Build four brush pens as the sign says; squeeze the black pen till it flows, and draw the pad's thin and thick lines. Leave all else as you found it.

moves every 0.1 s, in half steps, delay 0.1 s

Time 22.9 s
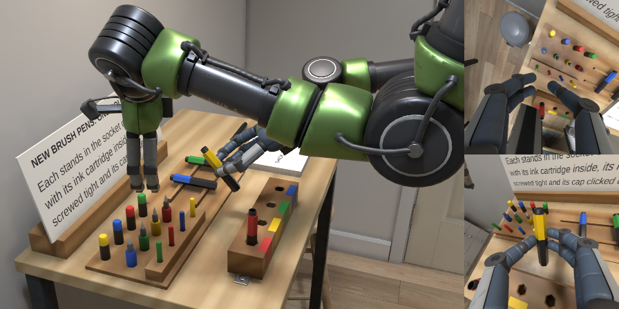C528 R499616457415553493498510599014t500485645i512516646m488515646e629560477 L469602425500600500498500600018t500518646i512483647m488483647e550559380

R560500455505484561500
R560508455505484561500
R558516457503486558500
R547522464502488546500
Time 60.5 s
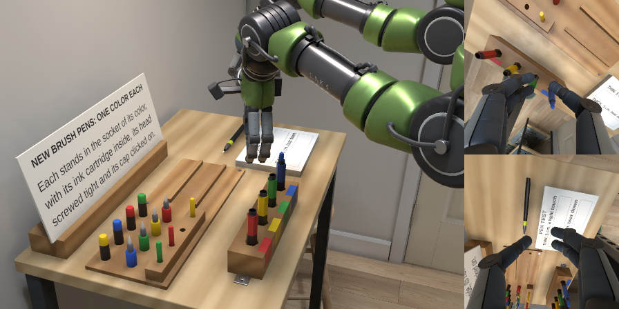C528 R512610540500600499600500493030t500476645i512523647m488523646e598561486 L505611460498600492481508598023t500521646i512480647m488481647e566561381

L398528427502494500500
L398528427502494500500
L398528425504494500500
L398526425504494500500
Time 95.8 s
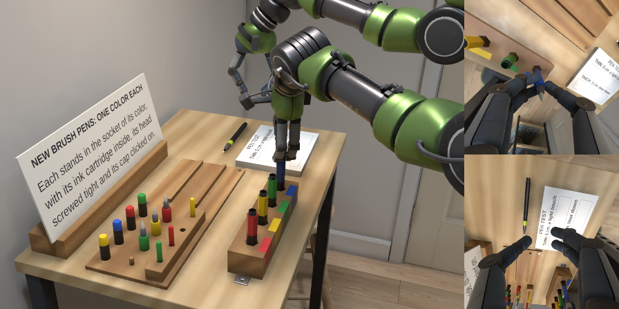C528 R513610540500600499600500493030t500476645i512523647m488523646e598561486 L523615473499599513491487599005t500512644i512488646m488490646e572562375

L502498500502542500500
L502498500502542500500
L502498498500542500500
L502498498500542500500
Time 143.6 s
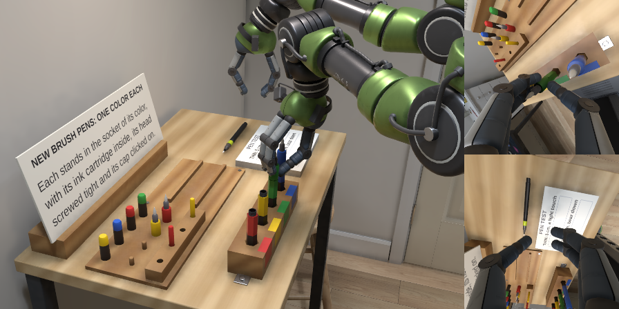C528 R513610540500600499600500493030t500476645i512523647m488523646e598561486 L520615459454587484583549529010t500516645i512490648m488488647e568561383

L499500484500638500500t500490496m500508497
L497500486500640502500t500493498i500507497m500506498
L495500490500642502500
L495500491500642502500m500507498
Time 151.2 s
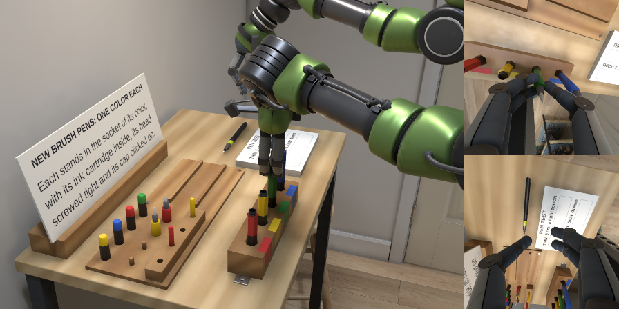C528 R512610540500600500600500493030t500476645i512523647m488523646e598561486 L519615459503599513526487596005t500511645i512488646m488488646e573562373

L502500498500544500500
L502498498500542500500t500486494i500513495m500511496
L502498498502532500500
L500498498502524498500t500484492i500514494m500512495
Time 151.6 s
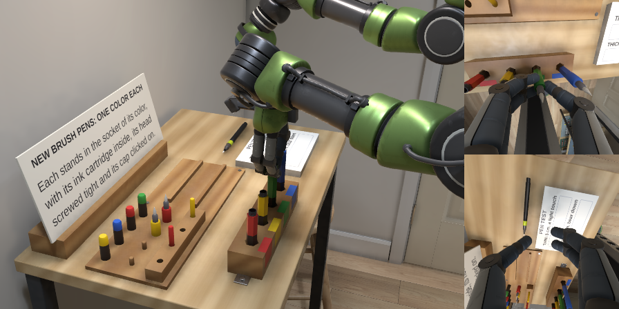C528 R513610540500600499600500493030t500476645i512523647m488523646e598561486 L519615459507599512551487585005t500511645i512488646m488489646e569562377

L502500498500518500500t500482491i500516493m500514494
L502500498500516500500t500481490i500517492
L502498498500514500500
L500498498500514500500
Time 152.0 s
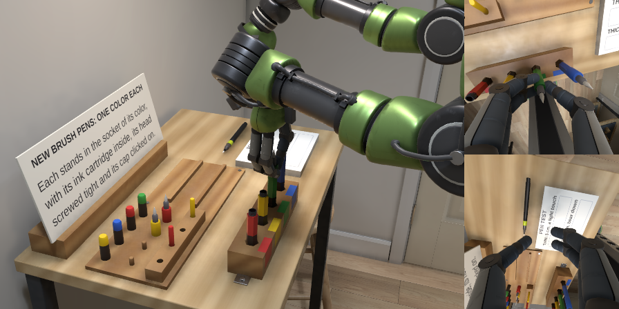C528 R513610540500600499600500493030t500476645i512523647m488523646e598561486 L519615459508599511560487579005t500511645i512488646m488489646e567562379

L500498498500514500500
L500498498500514500500
L500498498502514500500
L502498498500496500500
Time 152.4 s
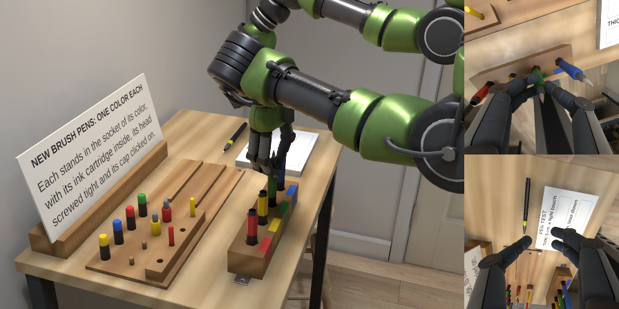C528 R513610540500600499600500493030t500476645i512523647m488523646e598561486 L519615459509599510567487573005t500511645i512488646m488489646e565561381

hold
hold
hold
hold
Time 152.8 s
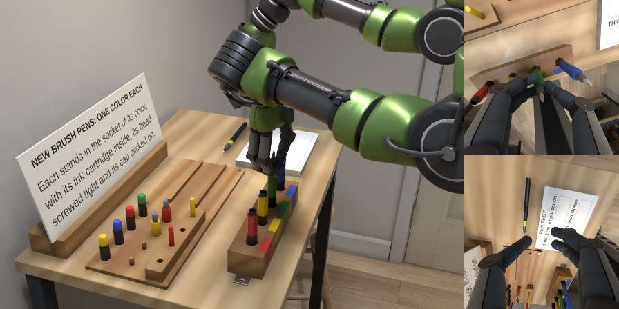C528 R512610540500600499600500493030t500476645i512523647m488523646e598561486 L519615459508599510565487575005t500511645i512488646m488489646e566561380

Lt500489495i500509496m500508497
Lt500499500i500501500m500501500
Lt500501500i500499500m500499500
Lt500502500i500498500m500497500
Lt500503500i500497500m500497500
L500500498t500508500i500493500m500493500
Lt500508500i500492500m500491500
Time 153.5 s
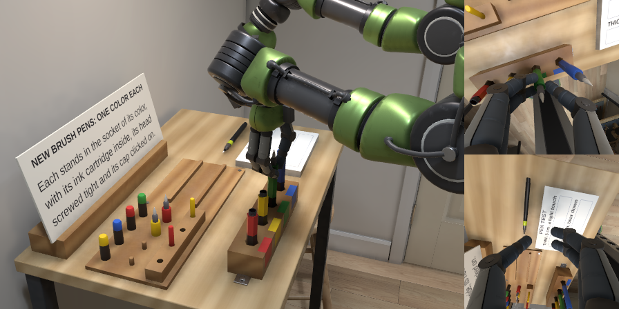C528 R513610540500600499600500493030t500476645i512523647m488523646e598561486 L519615459509599510565487575012t500515645i512485647m488485646e566561380

Li500495500m500495500
hold
hold
hold
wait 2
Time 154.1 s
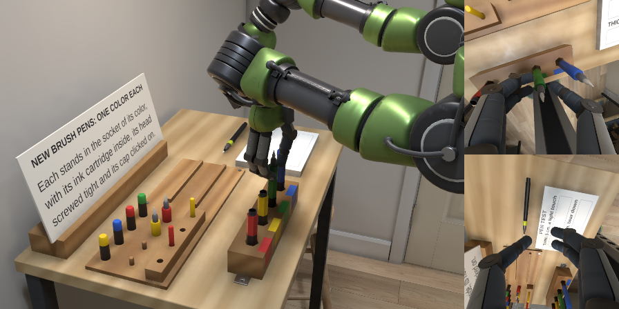C528 R513610540500600499600500493030t500476645i512523647m488523646e598561486 L519615459509599510565487575025t500522645i512479647m488479646e566561380

hold
L502498498
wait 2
L502486498
L502470498
L500442498
L496424496500498500500t500496500i500504500m500503500
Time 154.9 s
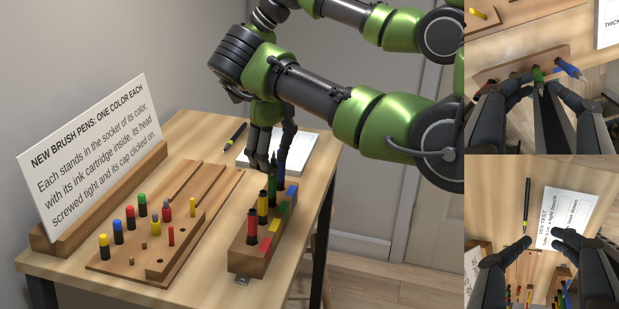C528 R513610540500600499600500493030t500476645i512523647m488523646e598561486 L519610459509599510565487575025t500522645i512479647m488479646e566561380

L473438492496486504500t500497499i500503499m500502500
L447474489491472505500t500490497i500508498m500507498
L425516489489458507500t500498500i500502500m500501500
L413546488487452509500t500493498i500506499m500505499
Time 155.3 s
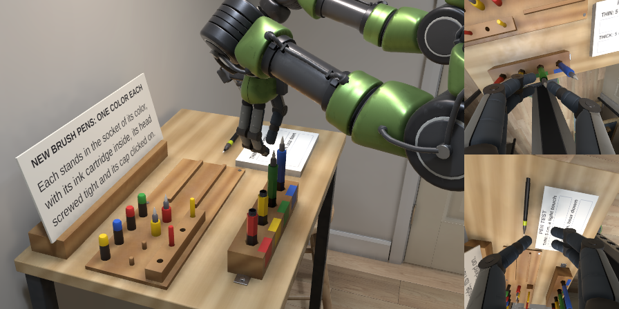C528 R513610540500600499600500493030t500476645i512523647m488523646e598561486 L511603457505600507553492584013t500515644i512485646m488484645e563561382

L409562488487450509500t500503502i500498501m500499501
L409564488487450511500
L413562488487452511500
L421558489487456511500
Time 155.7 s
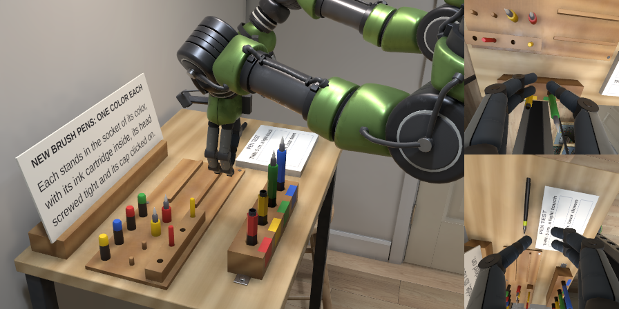C528 R512610540500600499600500493030t500476645i512523647m488523646e598561486 L494615455499600499525501597016t500517646i512484646m488483646e558560385

L439546490489466509500t500501500
L459532492493476505500
L478516496498486504500
hold
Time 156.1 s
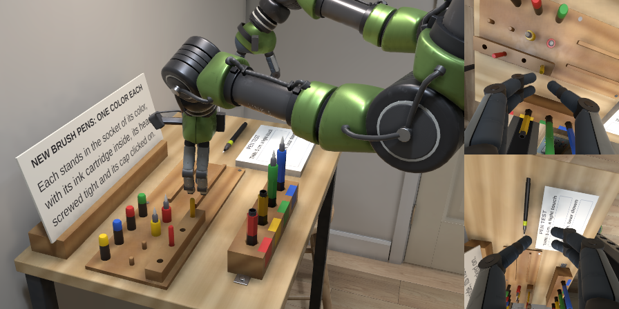C528 R512610540500600499600500493030t500476645i512523647m488523646e598561486 L485622454496600493508507599018t500518646i512483646m488483646e554559387

hold
hold
hold
hold
hold
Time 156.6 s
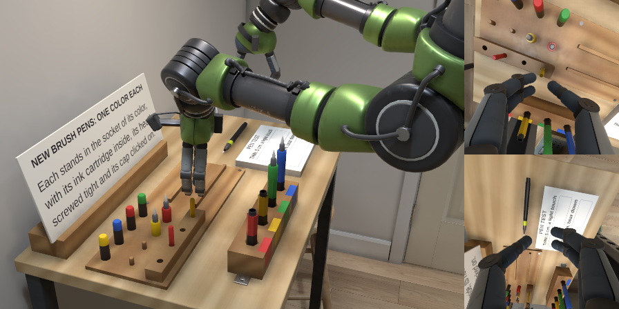C528 R513610540500600499600500493030t500476645i512523647m488523646e598561486 L485622454496600493507507600018t500518646i512483646m488483646e554559387

L500510496
L500520496498500500500
L500528496
L500530498
L500526498
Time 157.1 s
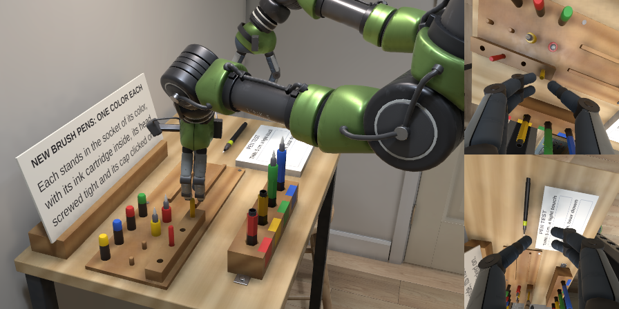C528 R513610540500600499600500493030t500476645i512523647m488523646e598561486 L484626454496600492507508599018t500518646i512483646m488483646e554559388

L500520498
L500512498
hold
L502500498
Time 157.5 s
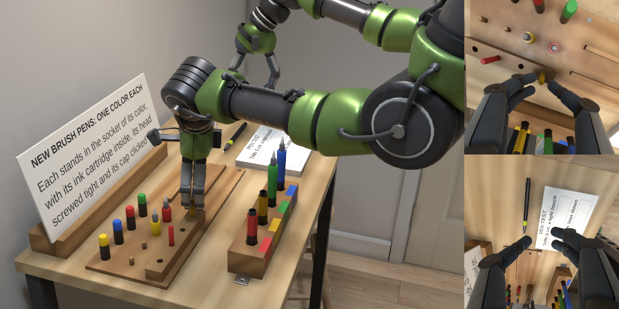C528 R512610540500600499600500493030t500476645i512523647m488523646e598561486 L484629454496600492507508599018t500518646i512483646m488483646e553559388

Lt500495500i500504500m500503500
Li500505500m500504500
Lt500495500m500504500
Lt500495500i500505500m500504500
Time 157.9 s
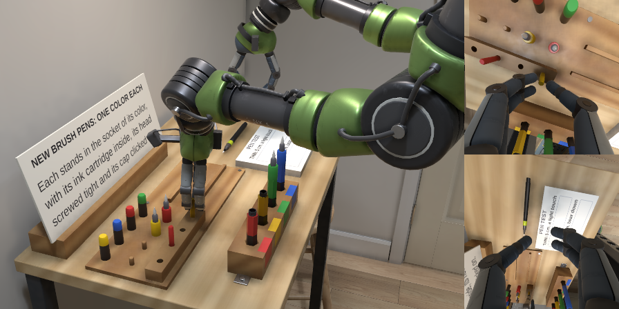C528 R513610540500600499600500493030t500476645i512523647m488523646e598561486 L484629454496600492507508599011t500514646i512487647m488486646e553559388

Lt500495500i500505500m500504500
Lt500495500i500505500m500504500
Lt500499500i500501500m500504500
Li500500499m500504500
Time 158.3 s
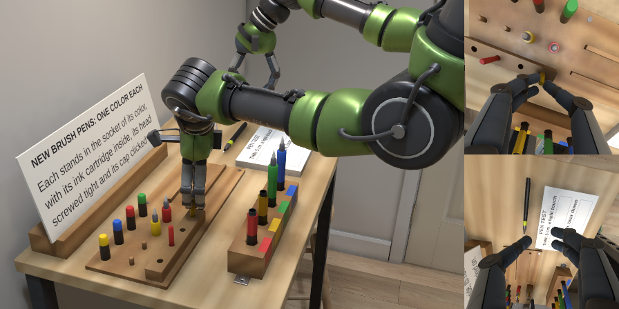C528 R513610540500600499600500493030t500476645i512523647m488523646e598561486 L484629454496600492507508599003t500510646i512490647m488490646e553559388

Lm500504500
Lt500497499i500502499m500499500
Lt500494498i500505499m500501499
Lt500493497i500506498m500502498
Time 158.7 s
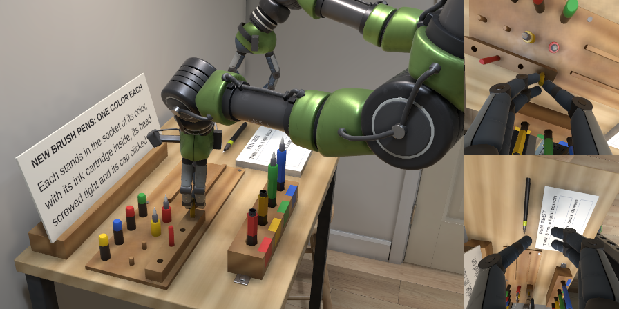C528 R513610540500600499600500493030t500476645i512523647m488523646e598561486 L484629454496600492507508599001t500509646i512489647m488493646e553559388

hold
Li500507497
Lt500496498m500501500
hold
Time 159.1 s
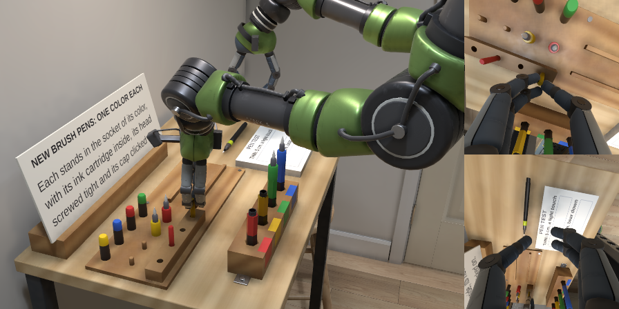C528 R513610540500600499600500493030t500476645i512523647m488523646e598561486 L484629454496600492507508599000t500508645i512489647m488495645e553559388

hold
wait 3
L502484498
L502468498
L502444498
